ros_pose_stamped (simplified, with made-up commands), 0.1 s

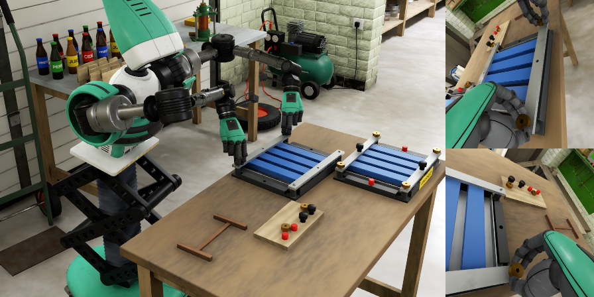R 439 41 63, 1 1 -100, 69 -73 -1, 17, tips 15 31 124, 24 63 125, 6 62 124, -10 43 56, -22 42 51. L 501 319 64, 0 1 -100, -39 92 1, 17, tips 17 -32 123, 24 -64 125, 6 -63 125, -10 -43 56, -22 -42 51. Base. Camera 1132 -1456 940, -40 80 -45, 90 44 0
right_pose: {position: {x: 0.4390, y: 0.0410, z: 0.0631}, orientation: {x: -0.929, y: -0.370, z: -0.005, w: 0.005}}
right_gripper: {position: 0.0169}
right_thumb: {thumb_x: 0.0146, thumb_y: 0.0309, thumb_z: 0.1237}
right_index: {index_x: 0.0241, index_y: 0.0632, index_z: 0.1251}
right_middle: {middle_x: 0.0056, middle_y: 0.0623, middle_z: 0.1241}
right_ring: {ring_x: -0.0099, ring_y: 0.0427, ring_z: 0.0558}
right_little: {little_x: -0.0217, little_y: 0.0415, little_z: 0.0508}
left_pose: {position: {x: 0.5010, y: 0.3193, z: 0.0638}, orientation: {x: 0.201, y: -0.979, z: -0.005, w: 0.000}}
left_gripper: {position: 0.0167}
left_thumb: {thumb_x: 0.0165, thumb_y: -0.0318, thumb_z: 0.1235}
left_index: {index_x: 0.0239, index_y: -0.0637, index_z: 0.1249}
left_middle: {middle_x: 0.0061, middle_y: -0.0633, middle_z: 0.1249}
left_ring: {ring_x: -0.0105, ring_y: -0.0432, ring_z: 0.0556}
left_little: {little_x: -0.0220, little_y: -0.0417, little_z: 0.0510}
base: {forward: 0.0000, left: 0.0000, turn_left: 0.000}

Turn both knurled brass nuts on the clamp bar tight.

right_pose: {position: {x: 0.4402, y: 0.0409, z: 0.0636}, orientation: {x: -0.987, y: -0.161, z: 0.000, w: 0.002}}
right_gripper: {position: 0.0024}
right_thumb: {thumb_x: 0.0171, thumb_y: 0.0433, thumb_z: 0.1202}
right_index: {index_x: 0.0226, index_y: 0.0566, index_z: 0.1231}
right_middle: {middle_x: 0.0056, middle_y: 0.0578, middle_z: 0.1226}
right_ring: {ring_x: -0.0103, ring_y: 0.0422, ring_z: 0.0559}
right_little: {little_x: -0.0213, little_y: 0.0415, little_z: 0.0508}
left_pose: {position: {x: 0.5023, y: 0.3185, z: 0.0640}, orientation: {x: -0.014, y: -1.000, z: -0.003, w: -0.001}}
left_gripper: {position: 0.0016}
left_thumb: {thumb_x: 0.0155, thumb_y: -0.0432, thumb_z: 0.1200}
left_index: {index_x: 0.0226, index_y: -0.0575, index_z: 0.1231}
left_middle: {middle_x: 0.0061, middle_y: -0.0577, middle_z: 0.1228}
left_ring: {ring_x: -0.0102, ring_y: -0.0427, ring_z: 0.0557}
left_little: {little_x: -0.0216, little_y: -0.0417, little_z: 0.0509}
base: {forward: 0.0001, left: -0.0001, turn_left: 0.000}
